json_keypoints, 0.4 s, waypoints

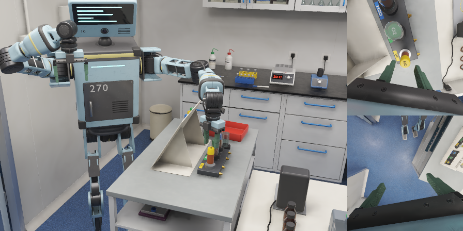R 389 -187 432, 0 0 -100, 0 100 0, 110. L 594 386 149, 0 0 -100, 91 41 0, 50. Base. Camera 1934 -202 840, -89 27 -36, 29 96 1
{"right": {"points": [389.1, -187.5, 552.0, 389.0, -252.1, 431.7, 388.7, -122.1, 432.2]}, "left": {"points": [594.3, 386.3, 269.1, 625.7, 400.8, 149.0, 562.0, 372.1, 149.2]}, "base": [0.0, 0.0, 0.000]}

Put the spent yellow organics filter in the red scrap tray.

{"right": {"points": [389.0, -187.2, 551.8, 388.9, -251.8, 431.6, 388.6, -121.8, 432.1]}, "left": {"points": [594.1, 386.7, 221.3, 625.6, 401.2, 101.2, 561.8, 372.5, 101.4]}, "base": [0.1, -0.1, 0.000]}
